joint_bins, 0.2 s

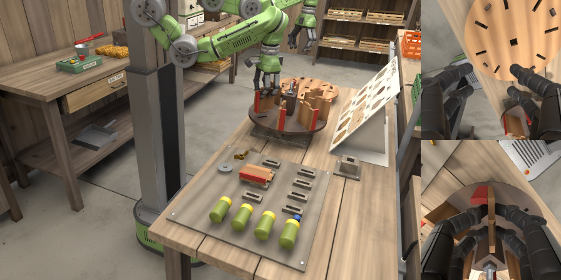R joints -25 -19 47 88 113 156 0, 393 -50 969, 0 0 -100, -74 68 0, 1, tips 18 -8 146, 18 9 146, -18 9 146, -18 -8 146. L joints 40 -12 76 45 115 158 -127, 401 443 1026, -5 -13 -99, 94 -35 0, 50, tips 18 33 147, 18 -33 147, -18 -33 147, -18 33 147. Torso joints 826. Base. Camera 680 -1100 1414, -37 77 -52, 90 44 1

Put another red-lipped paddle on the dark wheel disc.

127 131 120 131 131 124 138 1 128 128 128 128 128 128 128 128 128 128 128 128 128 128 128 128 128 128 128 102 128 128 128 128 128 128 128 128 128 128 128 128 128 128 128 128
